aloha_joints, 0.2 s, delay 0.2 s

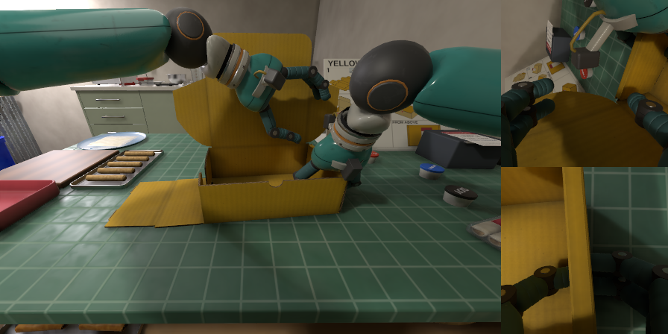R joints 61 47 -50 112 36 -85 152, 533 -142 7, 47 2 -88, 7 -100 2, 4, tips 0 -11 129, 12 9 131, -12 10 128. L joints 79 38 -54 89 88 -38 -21, 570 -111 152, 22 -85 -47, -15 44 -88, 73, tips 0 52 145, 12 -38 146, -12 -38 147. Torso joints 431. Base. Head 0 26. Camera 195 0 218, 90 0 -43, 0 -100 0
[1.385, 0.658, -0.939, 1.555, 1.537, -0.659, -0.361, 0.58, 0.000, 0.052, 0.145, 0.012, -0.038, 0.146, -0.012, -0.038, 0.147, 1.071, 0.826, -0.864, 1.961, 0.625, -1.492, 2.659, 0.03, 0.000, -0.011, 0.129, 0.012, 0.009, 0.131, -0.012, 0.010, 0.128, 0.431, 0.000, 0.000, 0.000, 0.000, 0.449]

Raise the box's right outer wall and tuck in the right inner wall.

[1.385, 0.936, -0.957, 1.796, 1.558, -0.825, 0.116, 0.48, 0.000, 0.039, 0.145, 0.012, -0.038, 0.147, -0.012, -0.038, 0.147, 1.030, 0.758, -0.826, 1.984, 0.539, -1.624, 2.778, 0.00, 0.000, -0.003, 0.124, 0.012, 0.005, 0.129, -0.012, 0.001, 0.123, 0.432, 0.000, 0.000, 0.000, 0.002, 0.448]
